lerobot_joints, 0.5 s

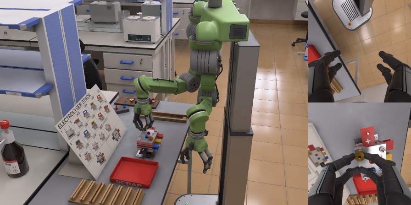R joints -37 -20 57 74 53 -136 -69, 384 41 121, 3 6 -100, -93 38 0, 18, tips 18 -16 147, 18 17 146, -18 4 142, -18 -6 142. L joints 78 -61 49 121 54 -140 -57, 114 347 131, 0 0 -100, -83 56 0, 93, tips 18 54 147, 18 -54 147, -18 -55 146, -18 55 147. Torso joints 834. Base. Camera 179 1517 1076, 8 -88 -48, -100 -8 -4
{"right_j1.pos": -37.0, "right_j2.pos": -20.4, "right_j3.pos": 57.2, "right_j4.pos": 73.7, "right_j5.pos": 53.0, "right_j6.pos": -136.0, "right_j7.pos": -69.2, "right_grip.pos": 14, "right_thumb_x.pos": 18.2, "right_thumb_y.pos": -16.3, "right_thumb_z.pos": 146.6, "right_index_x.pos": 18.4, "right_index_y.pos": 17.4, "right_index_z.pos": 146.3, "right_middle_x.pos": -18.4, "right_middle_y.pos": 4.5, "right_middle_z.pos": 141.9, "right_ring_x.pos": -18.4, "right_ring_y.pos": -5.6, "right_ring_z.pos": 142.4, "left_j1.pos": 77.7, "left_j2.pos": -61.1, "left_j3.pos": 49.1, "left_j4.pos": 121.1, "left_j5.pos": 54.2, "left_j6.pos": -140.4, "left_j7.pos": -57.4, "left_grip.pos": 73, "left_thumb_x.pos": 18.4, "left_thumb_y.pos": 54.2, "left_thumb_z.pos": 146.6, "left_index_x.pos": 18.4, "left_index_y.pos": -54.4, "left_index_z.pos": 146.7, "left_middle_x.pos": -18.4, "left_middle_y.pos": -54.6, "left_middle_z.pos": 146.5, "left_ring_x.pos": -18.4, "left_ring_y.pos": 54.8, "left_ring_z.pos": 146.5, "t1.pos": 833.9, "forward.pos": 0.0, "left.pos": 0.0, "turn_left.pos": 0.0}

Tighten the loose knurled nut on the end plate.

{"right_j1.pos": -37.0, "right_j2.pos": -22.7, "right_j3.pos": 62.0, "right_j4.pos": 69.7, "right_j5.pos": 48.7, "right_j6.pos": -132.7, "right_j7.pos": -42.2, "right_grip.pos": 2, "right_thumb_x.pos": 18.5, "right_thumb_y.pos": 5.7, "right_thumb_z.pos": 136.6, "right_index_x.pos": 18.4, "right_index_y.pos": -12.6, "right_index_z.pos": 131.3, "right_middle_x.pos": -18.4, "right_middle_y.pos": -13.5, "right_middle_z.pos": 132.0, "right_ring_x.pos": -18.4, "right_ring_y.pos": 12.2, "right_ring_z.pos": 132.6, "left_j1.pos": 77.8, "left_j2.pos": -61.1, "left_j3.pos": 49.0, "left_j4.pos": 121.1, "left_j5.pos": 54.2, "left_j6.pos": -140.3, "left_j7.pos": -57.4, "left_grip.pos": 74, "left_thumb_x.pos": 18.4, "left_thumb_y.pos": 54.1, "left_thumb_z.pos": 146.6, "left_index_x.pos": 18.4, "left_index_y.pos": -54.9, "left_index_z.pos": 146.6, "left_middle_x.pos": -18.4, "left_middle_y.pos": -55.1, "left_middle_z.pos": 146.4, "left_ring_x.pos": -18.4, "left_ring_y.pos": 55.5, "left_ring_z.pos": 146.4, "t1.pos": 833.9, "forward.pos": 0.0, "left.pos": 0.0, "turn_left.pos": 0.0}
